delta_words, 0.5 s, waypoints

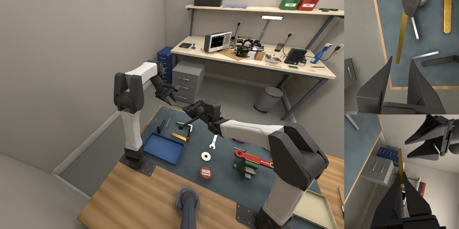R 68 484 495, -44 25 86, -43 -90 4, 7. L 4 487 554, 41 91 -3, -66 28 -70, 34. Camera 643, 0 73 68, 100 0 0

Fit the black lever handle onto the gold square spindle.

R right 28 up 25 near 2 tipaway 4 ccw 7 tipright 14 close 7 L left 36 up 3 near 95 tipaway 19 cw 20 tipleft 12
